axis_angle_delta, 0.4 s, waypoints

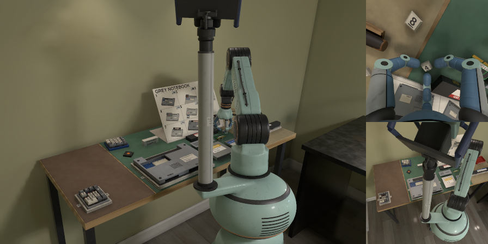R 522 -180 855, 0 -1 -100, -31 95 0, 32, tips 0 -24 133, 21 12 133, -21 12 133. Base. Camera -958 622 1617, 86 -32 -39, -33 -94 3

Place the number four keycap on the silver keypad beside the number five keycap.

position: 0.0 0.0 0.0; rotation: 0.48 -0.65 0.58 0.7; gripper: 2.1; thumb: 0.0 0.6 0.0; index: -0.5 -0.2 0.0; middle: 0.5 -0.3 0.0
